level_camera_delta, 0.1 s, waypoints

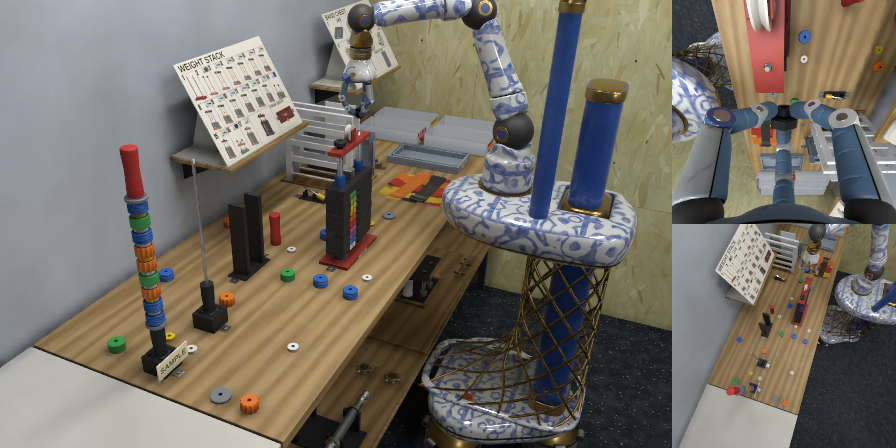R 64 559 1752, -1 100 1, -57 -2 82, 17, tips 0 -17 145, 13 8 144, -15 8 145. Base. Camera 955, 0 46 89, 100 0 0

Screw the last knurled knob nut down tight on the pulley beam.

R507507477499500499485t500505497i487498494m516494491
